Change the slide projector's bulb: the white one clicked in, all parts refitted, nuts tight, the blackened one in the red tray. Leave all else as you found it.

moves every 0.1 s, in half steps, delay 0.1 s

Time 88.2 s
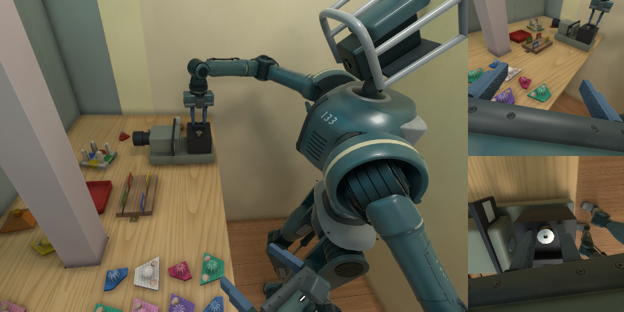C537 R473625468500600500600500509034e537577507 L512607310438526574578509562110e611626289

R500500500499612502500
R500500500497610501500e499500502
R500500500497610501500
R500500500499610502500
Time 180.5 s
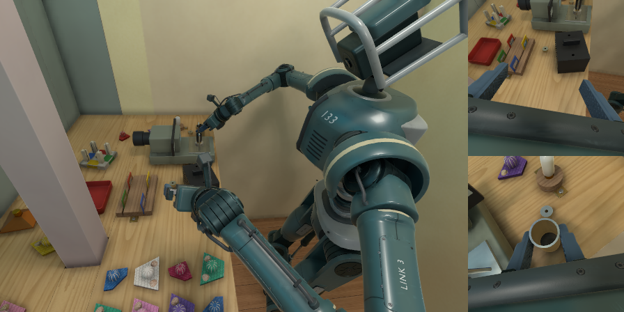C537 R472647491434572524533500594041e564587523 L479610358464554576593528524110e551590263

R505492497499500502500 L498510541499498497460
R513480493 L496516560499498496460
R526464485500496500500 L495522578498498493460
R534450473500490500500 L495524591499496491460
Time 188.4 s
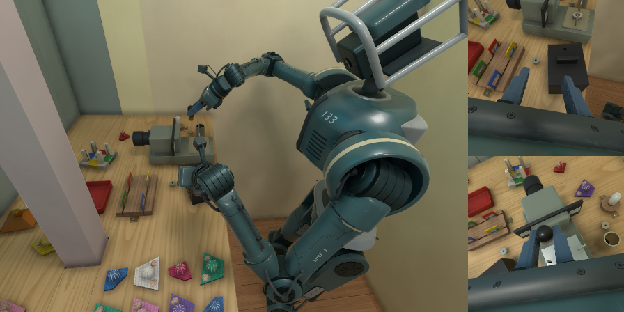C537 R467606452430571506509500600022e543573513 L477615376466557574594524525050e539644319

L508474408501504509500
L505478422500502506500e513484439
L505484445501502504500e512482441
L502490467e509486459
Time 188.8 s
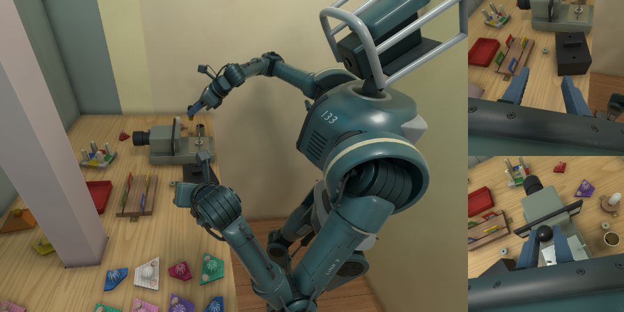C537 R467606452430571506509500600022e543573513 L479610360464555576593528523050e542641306

L500494485e504494480
hold
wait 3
R501500498
R503498497
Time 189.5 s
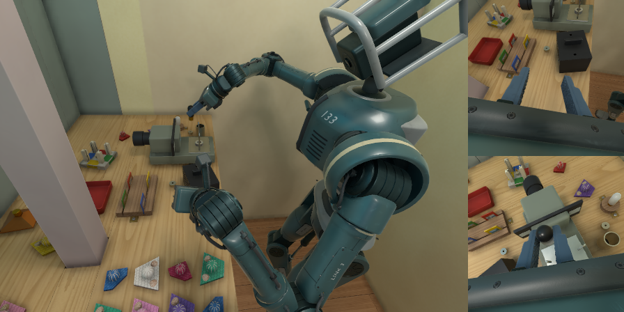C537 R467606452430571506509500600022e543573513 L479610358464554576593528523050e542640304

hold
hold
hold
B501500503
B503500514
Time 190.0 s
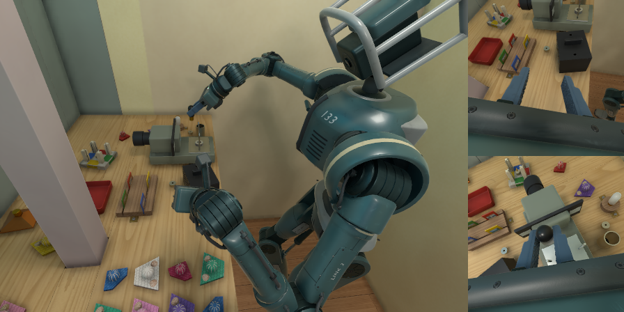C537 R467606452430571506509500600022e543573512 L479610358464554576593528523050e543640304

B507501530
B511502545
L499502497 B514502557
B515502565
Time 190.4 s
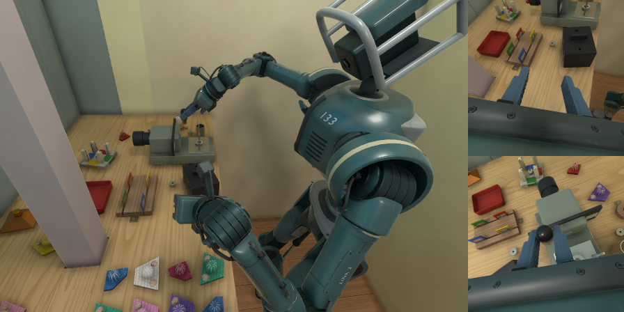C537 R458606438430571499499500600022e524573505 L479610346457554572590528533050e550640298

B516503569
B516503568
B514502562
B512502552
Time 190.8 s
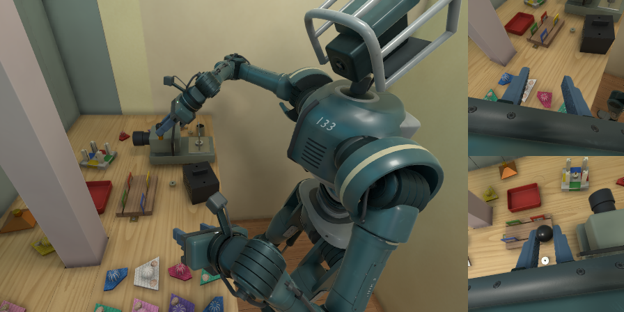C537 R444606409432571485478500598022e495573488 L484610323443554562582528550050e563640291

B509501539
B505501524
hold
hold
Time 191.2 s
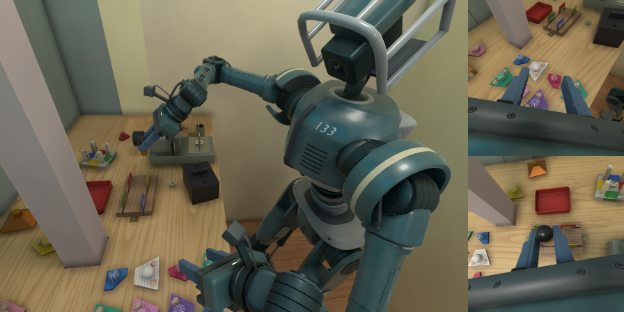C537 R440606393434571478468500595022e485573479 L488610312437554555576528559050e568640288

hold
R500500500
hold
hold
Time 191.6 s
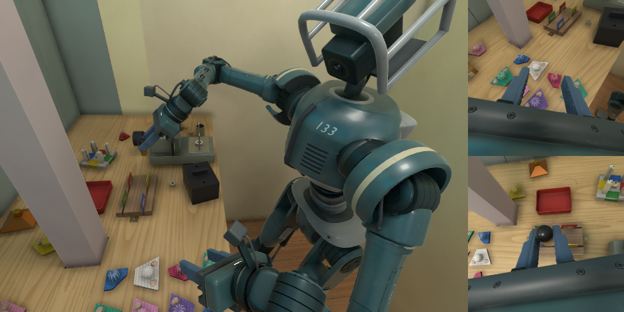C537 R440606394433571478469500595022e486573480 L488610312437554556576528558050e568640289

hold
R492506500
R480516496
R461530492
R444542491
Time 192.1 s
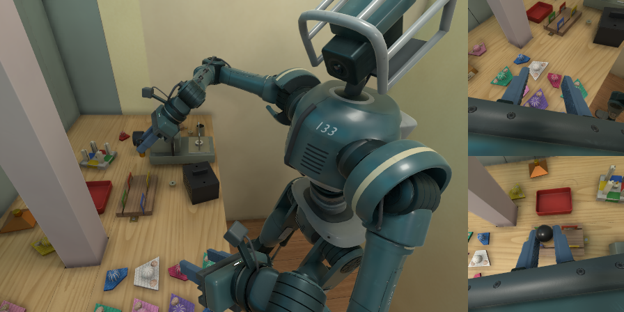C537 R437608393433571478469500595022e485575479 L488610312437554556576528558050e568640288

R428552488
R419560485
R415564484
R414564486
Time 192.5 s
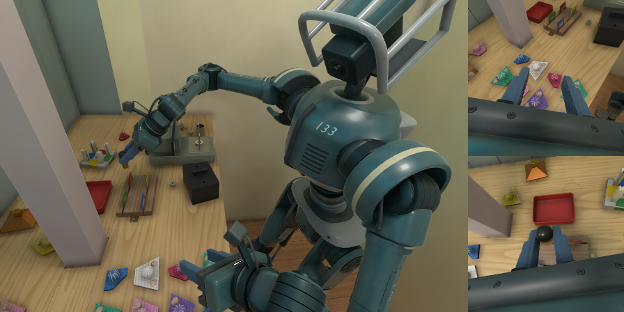C537 R421620391434571478469500595022e481581472 L488610312437554555576528558050e568640288

R414562486
R416562487500500500500
R424556487
R437546487
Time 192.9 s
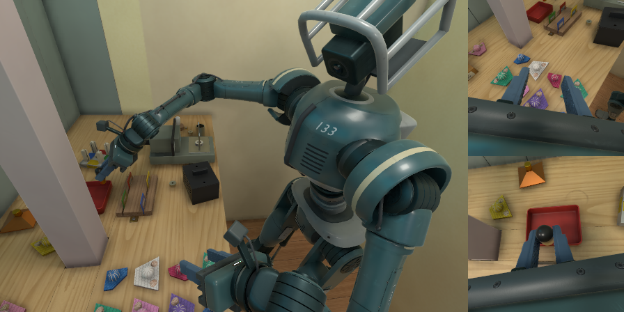C537 R403634388434572478469500595022e478587461 L488610312437554555576528558050e568640288

R457532491
R474518496
R488508498
hold
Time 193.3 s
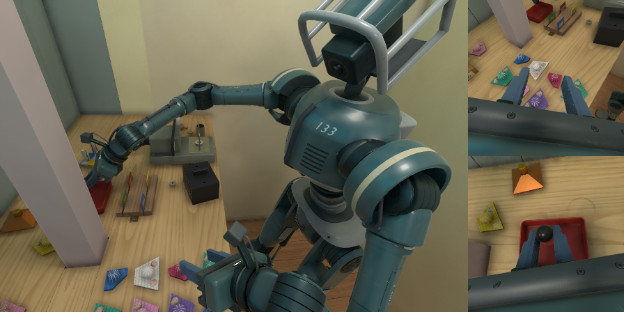C537 R394640386433571478469500595022e477589455 L488610312437554555576528558050e568640288

hold
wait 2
R500502500
R500506500
R500510500
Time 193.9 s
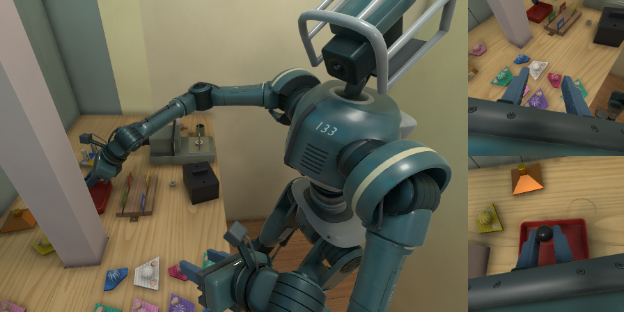C537 R394641386433571478469500595022e477590455 L488610312437554556576528558050e568640288

R500510500
R500510500
R500510500
R500510500
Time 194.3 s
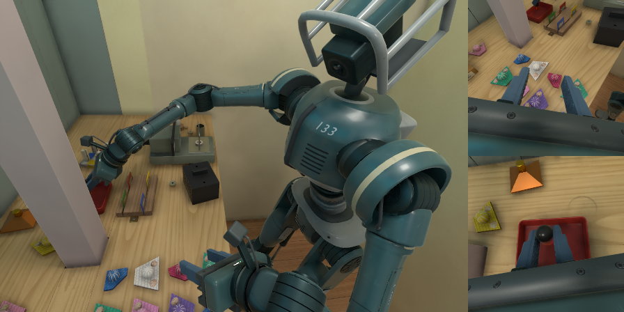C537 R394643386433571478469500595022e477591455 L488610312437554556576528558050e568640288

R500510500
R500510500
R500512500
R500512500
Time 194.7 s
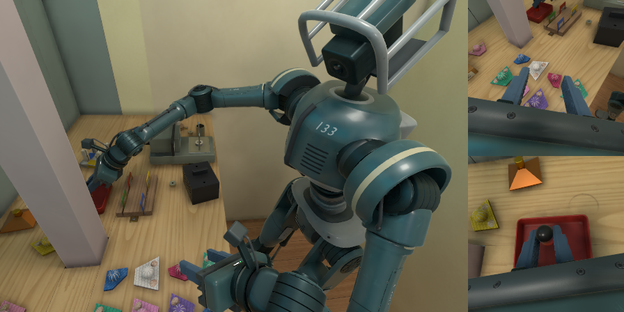C537 R394645386433571478469500595022e478592454 L488610312437554556576528558050e568640288

R500510500
R500508500
R500510500
R500510500
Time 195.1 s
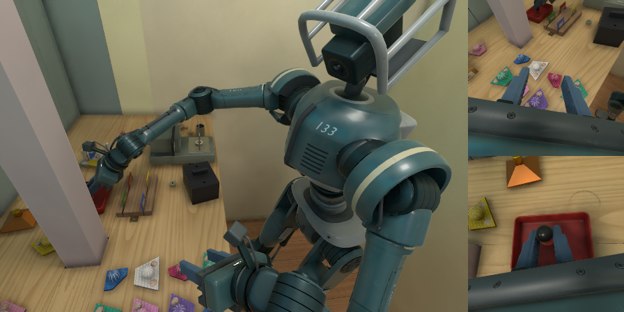C537 R394648386433571478469500595022e478593454 L488610312437554556576528558050e568640288

R500510500
R500510500
R500510500
R500510500
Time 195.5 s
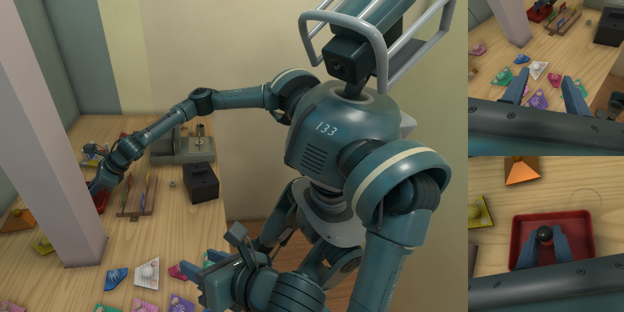C537 R394649386433571478469500595022e478594454 L488610312437554556576528558050e568640288

R500500500
hold
hold
hold
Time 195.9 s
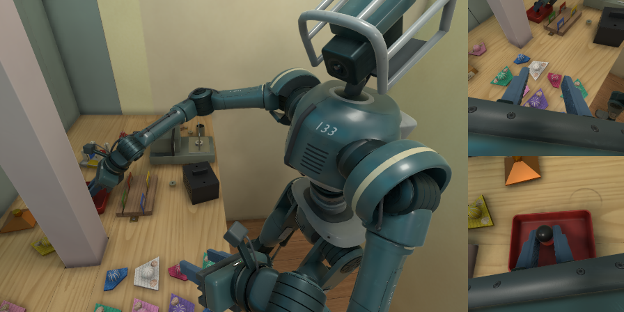C537 R394649386433571478469500595022e478593454 L488610312437554556576528558050e568640288

hold
hold
R500500500500500500511
R502500501
R508494502
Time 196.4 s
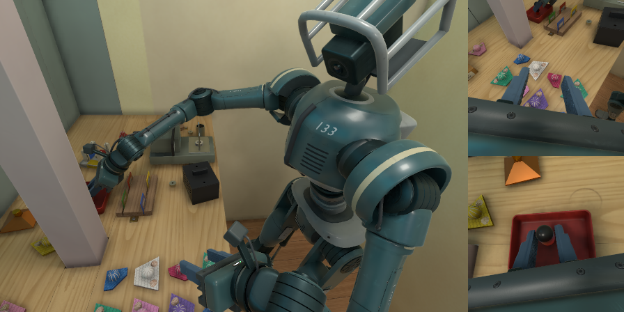C537 R394649386433571478469500595033e478593454 L488610312437554556576528558050e568640288

R515484507
R526468510
R540456514
R556446522
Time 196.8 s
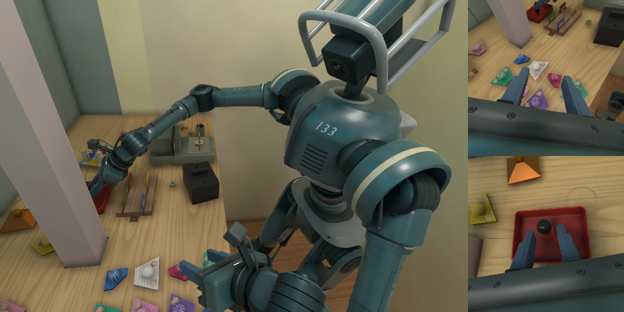C537 R400643388433571478469500595033e479591460 L488610312437554556576528558050e568640288

R569442528500498500507
R574442531500496500500
R576444532501496498500
R578444533501496498500
